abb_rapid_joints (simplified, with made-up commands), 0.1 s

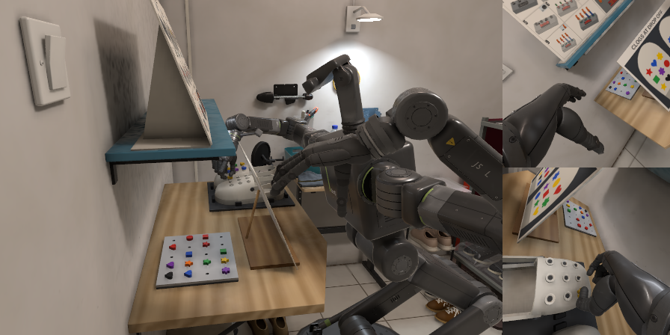R joints 92 93 -66 120 116 -64 -29, 411 -326 91, 4 6 -100, 59 81 7, 14, tips 17 26 106, 17 68 108, 7 43 74, -10 41 65, -22 39 59. L joints 96 104 -34 120 122 -76 -2, 353 362 280, 24 -14 -96, -83 48 -28, 96, tips 15 12 123, 21 -106 124, 4 -106 125, -13 -107 122, -28 -104 102. Torso joints 132. Base. Camera 569 913 514, -19 -94 -29, -98 20 -1
T_ROB_R: MoveAbsJ [92.2,93.2,-65.7,120.1,116.0,-63.6,-29.0], v10, fine, tool0;
T_ROB_R: g_MoveTo 14.1;
T_ROB_R: Set_thumb [17.4,26.4,106.2];
T_ROB_R: Set_index [17.1,67.5,108.1];
T_ROB_R: Set_middle [6.6,43.4,73.9];
T_ROB_R: Set_ring [-9.7,41.0,64.9];
T_ROB_R: Set_little [-21.7,38.8,58.9];
T_ROB_L: MoveAbsJ [96.3,103.7,-34.2,119.7,122.1,-75.9,-1.7], v10, fine, tool0;
T_ROB_L: g_MoveTo 96.0;
T_ROB_L: Set_thumb [15.0,12.0,123.1];
T_ROB_L: Set_index [21.1,-105.7,124.2];
T_ROB_L: Set_middle [4.0,-106.2,125.3];
T_ROB_L: Set_ring [-12.6,-106.9,121.5];
T_ROB_L: Set_little [-28.2,-104.4,102.2];
Set_torso [131.6];
Set_base [0.0,0.0,0.0];

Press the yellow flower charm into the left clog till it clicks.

T_ROB_R: MoveAbsJ [90.1,93.7,-67.6,120.6,115.1,-60.5,-30.7], v100, fine, tool0;
T_ROB_R: g_MoveTo 14.5;
T_ROB_R: Set_thumb [17.4,27.0,106.8];
T_ROB_R: Set_index [17.0,67.4,108.1];
T_ROB_R: Set_middle [6.6,43.5,73.6];
T_ROB_R: Set_ring [-9.8,40.0,65.8];
T_ROB_R: Set_little [-21.1,38.8,58.5];
T_ROB_L: MoveAbsJ [96.1,103.5,-34.1,119.6,121.9,-76.0,-1.5], v10, fine, tool0;
Set_base [0.0,-0.1,0.0];
